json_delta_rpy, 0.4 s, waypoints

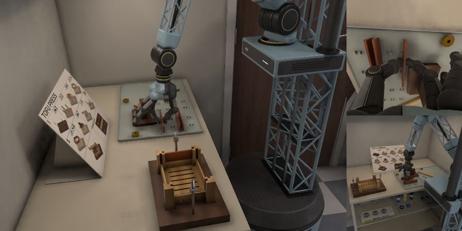R 623 141 46, 8 0 -100, 100 -5 8, 1, tips 0 -13 175, 30 116 164, 0 11 178, -30 115 165. Camera 752 1290 687, -13 -87 -48, -98 18 -4

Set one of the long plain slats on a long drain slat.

{"arm": {"position": {"x": -2.6, "y": 11.7, "z": 33.9}, "rotation": {"roll": 0.0, "pitch": -0.1, "yaw": -0.3}, "thumb": {"thumb_x": 0.0, "thumb_y": 17.3, "thumb_z": -8.7}, "index": {"index_x": 0.0, "index_y": -12.6, "index_z": 8.4}, "middle": {"middle_x": 0.0, "middle_y": -28.0, "middle_z": -15.0}, "ring": {"ring_x": 0.0, "ring_y": -12.4, "ring_z": 8.3}}}
